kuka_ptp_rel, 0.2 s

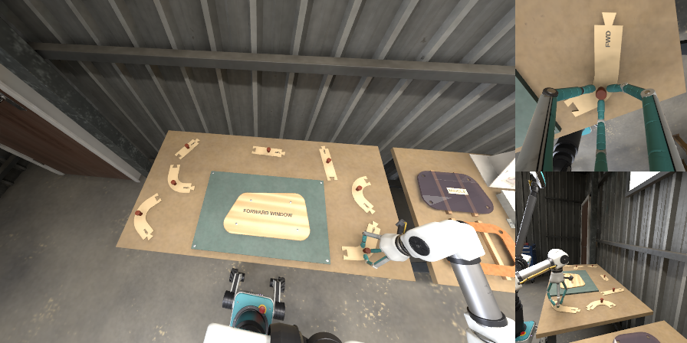R joints 135 89 -96 114 -81 110 -13, 425 -412 875, 0 0 -100, -77 -64 0, 27, tips 0 -20 199, 17 10 199, -17 10 199. Torso joints 145. Base. Camera 298 1 1634, 47 9 -88, 17 -99 -1

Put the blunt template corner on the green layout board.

PTP_REL {A1 -0.15, A2 0.06, A3 0.00, A4 0.13, A5 -0.06, A6 -0.15, A7 0.05}
GRIP(20.3)
SET_thumb({thumb_x 0.0, thumb_y -1.2, thumb_z 0.0})
SET_index({index_x 0.8, index_y 1.1, index_z 0.1})
SET_middle({middle_x -1.4, middle_y 1.5, middle_z 0.1})
